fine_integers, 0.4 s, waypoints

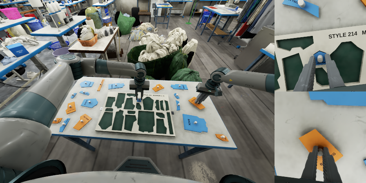R 580 -426 30, 0 0 -100, 25 97 0, 13. L 581 19 37, 0 0 -100, 2 -100 0, 24. Base. Head 4 49. Camera 135 3 627, 66 5 -75, 7 -100 0
57958,-42580,2956,3887,31147,51,1263,58074,1904,3719,31414,360,57,2442,0,0,0,665,8497

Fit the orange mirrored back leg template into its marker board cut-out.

56838,-39671,7254,4998,31032,64,0,58184,5166,7097,31410,1174,58,3242,8,-6,-1,652,8498
